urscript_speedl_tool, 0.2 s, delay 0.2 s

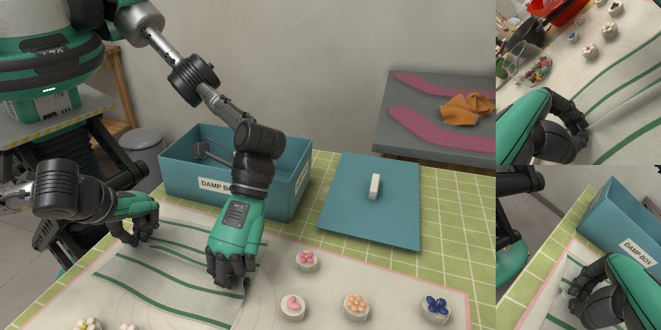R -233 437 449, 0 100 1, 42 0 91, 0, tips 15 41 122, 23 55 125, 6 54 124, -10 41 57, -21 41 52. L -52 437 364, 0 100 1, 42 -1 91, 0, tips 17 -43 122, 23 -58 125, 6 -56 123, -10 -42 57, -22 -42 51. Base. Camera 458, -3 53 84, 100 5 0

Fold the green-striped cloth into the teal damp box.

speedl(in_tool([0.003, -0.038, -0.147, 0.00, 0.00, 0.00]), a=5) # right
rq_move(255) # right
set_thumb([0.000, 0.000, 0.000]) # right
set_index([0.000, 0.000, 0.000]) # right
set_middle([0.000, 0.000, 0.000]) # right
set_ring([0.000, 0.005, -0.003]) # right
set_little([0.000, 0.000, 0.000]) # right
speedl(in_tool([-0.002, -0.035, -0.148, 0.00, 0.00, 0.00]), a=5) # left
rq_move(255) # left
set_thumb([0.000, 0.000, 0.000]) # left
set_index([-0.001, 0.005, -0.002]) # left
set_middle([0.000, 0.000, 0.000]) # left
set_ring([-0.005, -0.004, -0.004]) # left
set_little([0.000, 0.000, 0.000]) # left
set_base([0.000, 0.000, 0.00])
